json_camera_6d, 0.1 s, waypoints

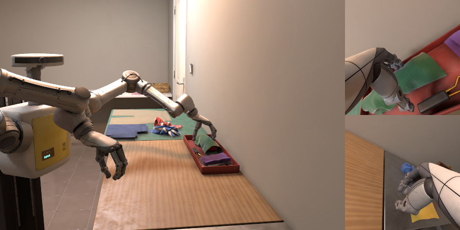R -184 183 992, 16 97 16, 94 -10 -33, 22, tips 15 32 134, 25 69 135, 7 70 135, -12 70 132. L 175 131 1759, 0 98 21, -98 4 -18, 94, tips 10 4 134, 25 -106 135, 6 -106 135, -11 -107 131. Base. Camera 571, 1 -98 -21
{"right": {"position": [-0.184, 0.183, 0.992], "rotation": [0.308, -0.201, 0.930, 0.939, -0.096, -0.332], "gripper": 0.022, "thumb": [0.015, 0.032, 0.134], "index": [0.025, 0.069, 0.135], "middle": [0.007, 0.070, 0.135], "ring": [-0.012, 0.070, 0.132]}, "left": {"position": [0.175, 0.131, 1.759], "rotation": [0.184, 0.205, -0.961, -0.983, 0.037, -0.181], "gripper": 0.094, "thumb": [0.010, 0.004, 0.134], "index": [0.025, -0.106, 0.135], "middle": [0.006, -0.106, 0.135], "ring": [-0.011, -0.107, 0.131]}, "base": [0.000, 0.000, 0.000]}

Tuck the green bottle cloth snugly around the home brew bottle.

{"right": {"position": [-0.185, 0.183, 0.991], "rotation": [0.300, -0.208, 0.931, 0.941, -0.094, -0.325], "gripper": 0.022, "thumb": [0.015, 0.031, 0.134], "index": [0.025, 0.070, 0.135], "middle": [0.007, 0.070, 0.135], "ring": [-0.012, 0.069, 0.131]}, "left": {"position": [0.163, 0.128, 1.756], "rotation": [0.192, 0.209, -0.959, -0.981, 0.028, -0.191], "gripper": 0.094, "thumb": [0.009, 0.004, 0.134], "index": [0.024, -0.106, 0.136], "middle": [0.006, -0.106, 0.135], "ring": [-0.011, -0.106, 0.131]}, "base": [0.001, 0.000, -0.001]}
